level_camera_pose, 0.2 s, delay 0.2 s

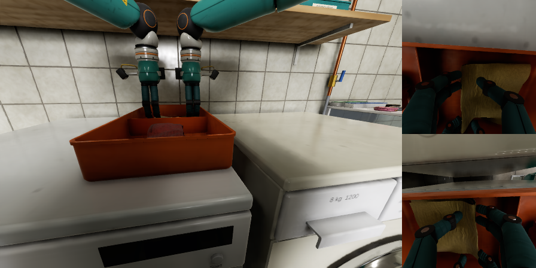R -31 69 443, -1 100 6, 16 6 -99, 23, tips 0 -20 145, 12 20 146, -12 19 146. L -145 70 422, 0 100 6, -18 -6 98, 26, tips 0 22 146, 12 -21 146, -12 -21 147. Base. Head -10 18. Camera 119, 0 31 95, 100 0 0
R492517361499600506516506401023t500500500i500500500m500500500 L464518356500600506482494598026t500500500i500500500m500500500 B500500500 E500500

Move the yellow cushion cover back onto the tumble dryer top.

R492507357497598519516519403026t500498501i500501500m500501500 L464507352498598519482481597026i500499501
